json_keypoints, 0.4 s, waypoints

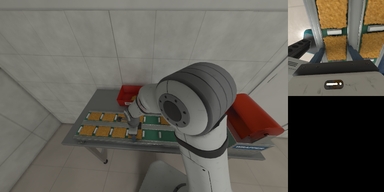R 228 390 57, 0 -1 -100, 90 43 0, 82. Base. Head 29 44. Camera -5 191 686, 63 36 -69, 49 -87 0
{"arm": {"points": [227.2, 390.8, 176.9, 181.4, 367.9, 56.9, 273.6, 412.0, 56.9]}, "base": [0.0, 0.0, 0.000], "head": [0.514, 0.761]}

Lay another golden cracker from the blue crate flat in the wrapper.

{"arm": {"points": [252.3, 374.1, 201.3, 206.6, 351.2, 81.3, 298.8, 395.3, 81.3]}, "base": [0.2, 0.0, 0.000]}
